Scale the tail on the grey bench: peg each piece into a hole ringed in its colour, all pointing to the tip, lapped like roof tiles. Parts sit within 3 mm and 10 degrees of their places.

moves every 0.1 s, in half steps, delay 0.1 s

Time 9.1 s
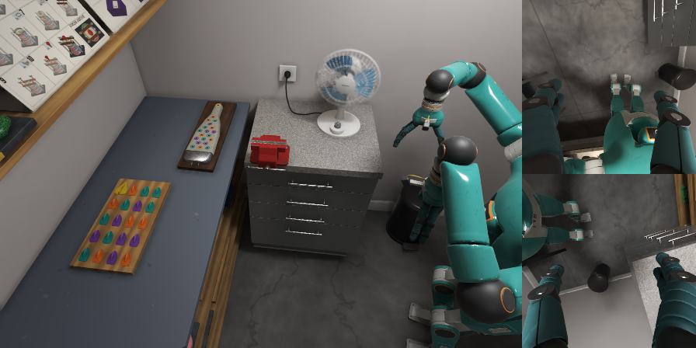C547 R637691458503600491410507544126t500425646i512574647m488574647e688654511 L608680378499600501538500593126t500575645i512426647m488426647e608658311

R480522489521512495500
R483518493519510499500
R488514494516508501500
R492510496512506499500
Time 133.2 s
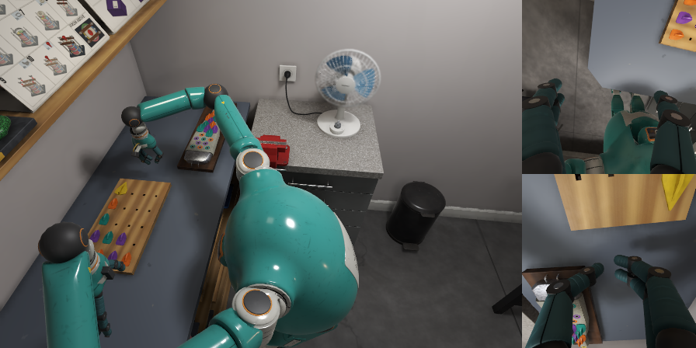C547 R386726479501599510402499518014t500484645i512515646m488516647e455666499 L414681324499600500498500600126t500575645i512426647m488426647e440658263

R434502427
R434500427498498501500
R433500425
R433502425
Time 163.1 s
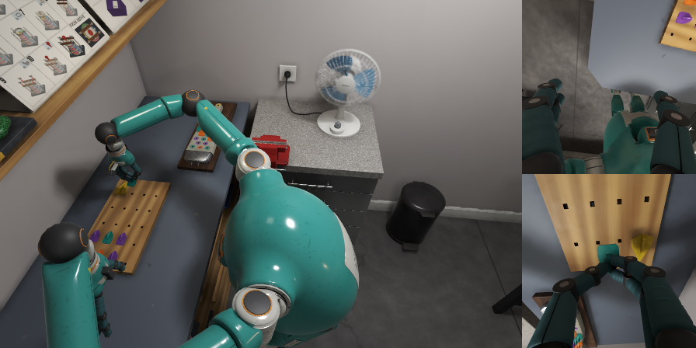C547 R378723460500599510401498516001t500491645i512510646m488509646e441664489 L414681324499600500498500600126t500575645i512426647m488426647e440658263

R562500581
R561500579
R562500581500502500500
R562500581
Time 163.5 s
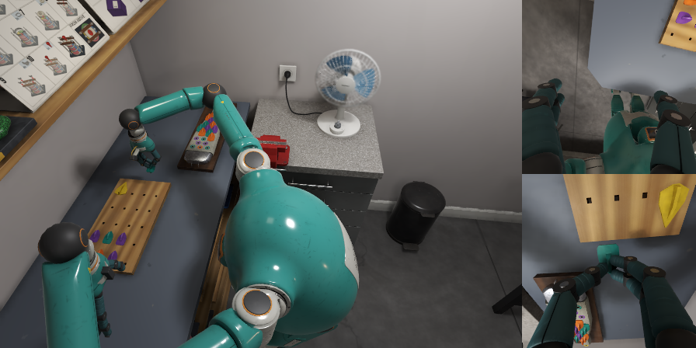C547 R394723480500599510401498517001t500491645i512510646m488509646e463665503 L414681324499600500498500600126t500575645i512426647m488426647e440658263

R562500581
R562500581
R563500583
R562500581
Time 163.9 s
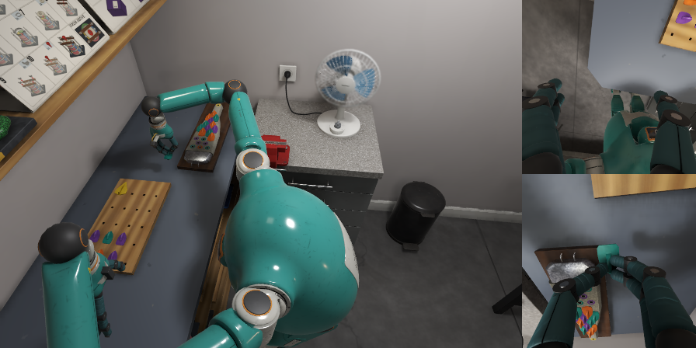C547 R408723499500599510402498517001t500491645i512510646m488509646e481666508 L414681324499600500498500600126t500575645i512426647m488426647e440658263

R562500581502502499500
R562500581
R562500581e561510503
R561502579499502498500
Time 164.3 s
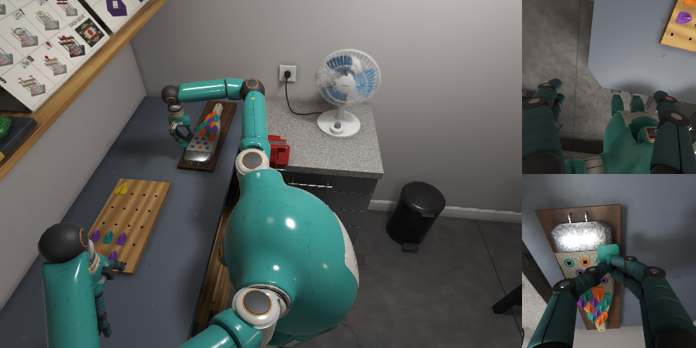C547 R422723517500599511402498518001t500491645i512510646m488509646e496667509 L414681324499600500498500600126t500575645i512426647m488426647e440658263

R555504574
R549508566
R538510551
R529512538
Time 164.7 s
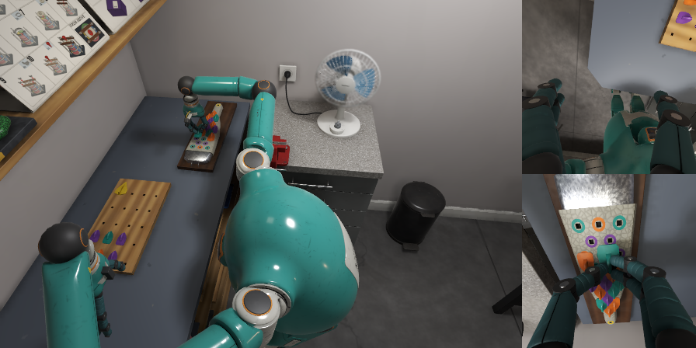C547 R433725531501600510402499519001t500491645i512510646m488509646e505668509 L414681324499600500498500600126t500575645i512426647m488426647e440658263

R518514522503502500500
R508512511
R502508503
R500502500
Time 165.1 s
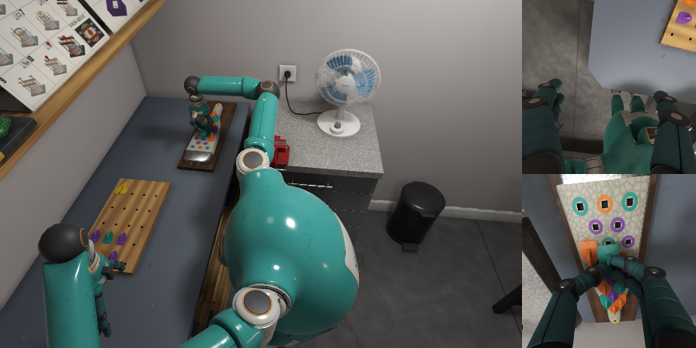C547 R435727535501599511402498520001t500491645i512510646m488509646e507668509 L414681324499600500498500600126t500575645i512426647m488426647e440658263

hold
hold
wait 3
R499508498498500501500
R499514498
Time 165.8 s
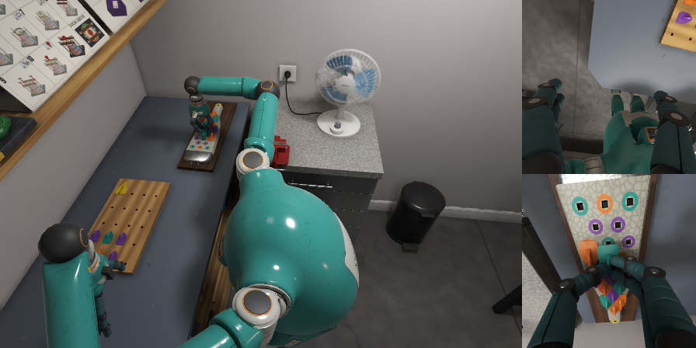C547 R435727534500599511402498520001t500491645i512510646m488509646e507668509 L414681324499600500498500600126t500575645i512426647m488426647e440658263

R500518500
R500518500
R500516500
R500514500
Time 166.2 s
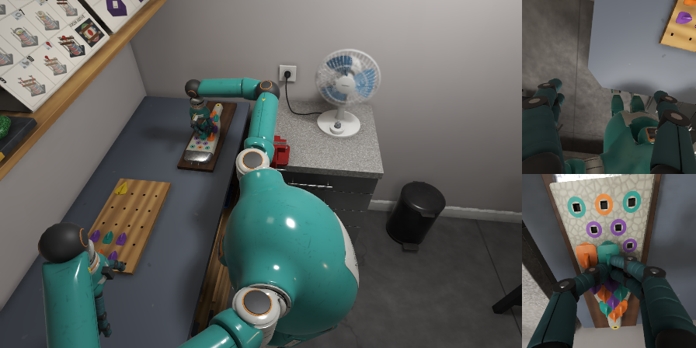C547 R435732534500599510402498520001t500491645i512510646m488509646e507668509 L414681324499600500498500600126t500575645i512426647m488426647e440658263

R500512500498500501500
R500508500
R500504500
hold
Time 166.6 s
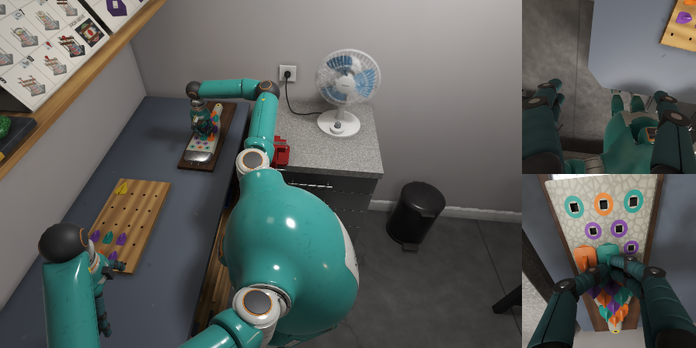C547 R435733534500600510402498520001t500491645i512510646m488509646e507668509 L414681324499600500498500600126t500575645i512426647m488426647e440658263

hold
R500502500t500502499i500498499m500498499
Rt500500501i500499500m500499500
R500500500t500498500i500502500m500502500
Rt500497500i500503500m500503500e501508502
Rt500496500i500504500m500505500
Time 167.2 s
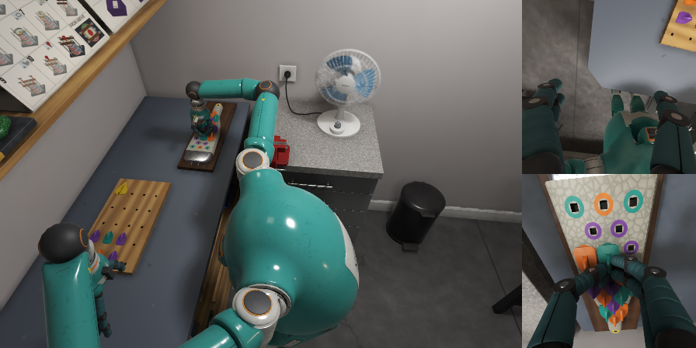C547 R435733534500600510402498520003t500490646i512511646m488510646e507668509 L414681324499600500498500600126t500575645i512426647m488426647e440658263

Rt500496500i500504500
Ri500502500m500505501
Rm500506501
R498496501m500506501
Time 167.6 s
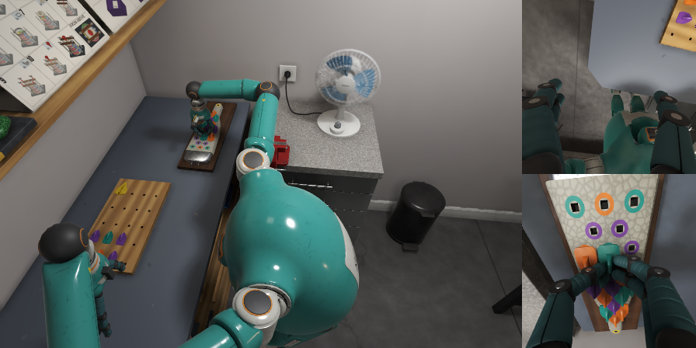C547 R435733534500600510402498520010t500486645i512514646m488511645e507669509 L414681324499600500498500600126t500575645i512426647m488426647e440658263

R498488501m500507502
R493478493m500507502
R485474479t500499500m500502501
R474476460m500498500
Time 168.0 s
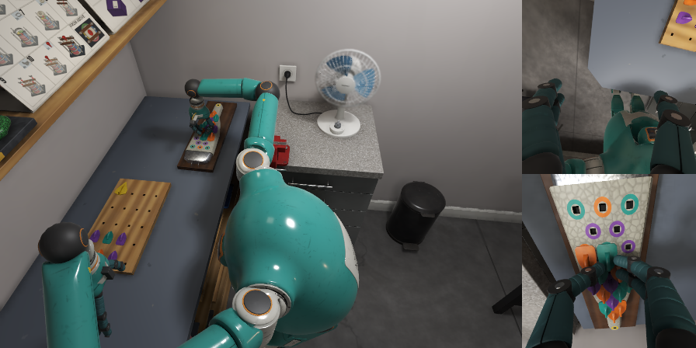C547 R434730533499600510402498520013t500486645i512514646m488518647e507669509 L414681324499600500498500600126t500575645i512426647m488426647e440658263

R460484440502498499500t500499500
R451492427t500499500
R446496420
R444496417
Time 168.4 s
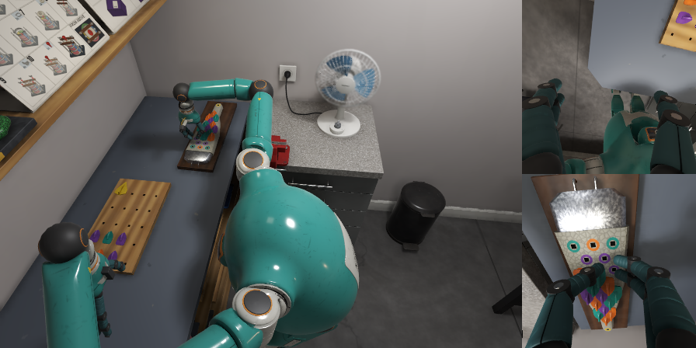C547 R425726519500599511402498519013t500484645i512514646m488515647e501667509 L414681324499600500498500600126t500575645i512426647m488426647e440658263

R443498415
R442500414498498501500
R443500415
R443500415
